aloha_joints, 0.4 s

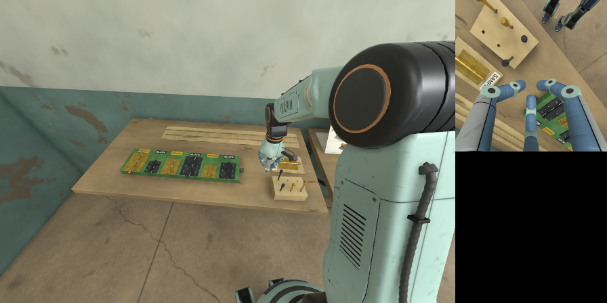R joints 7 18 106 -1 51 -95, 442 -61 1001, -5 -3 -100, 2 100 -3, 22, tips 0 -19 147, 17 10 146, -16 9 147. Torso joints 285. Base. Head -12 46. Camera 50 193 1538, 68 -14 -72, -20 -98 0
[0.119, 0.322, 1.850, -0.021, 0.887, -1.657, 0.16, 0.000, -0.019, 0.147, 0.017, 0.010, 0.146, -0.016, 0.009, 0.147, 0.285, 0.000, 0.000, 0.000, -0.201, 0.800]

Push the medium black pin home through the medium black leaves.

[0.272, 0.308, 1.884, 0.043, 0.829, -1.827, 0.16, 0.000, -0.019, 0.147, 0.017, 0.010, 0.146, -0.017, 0.009, 0.147, 0.285, 0.000, 0.000, 0.000, -0.200, 0.799]
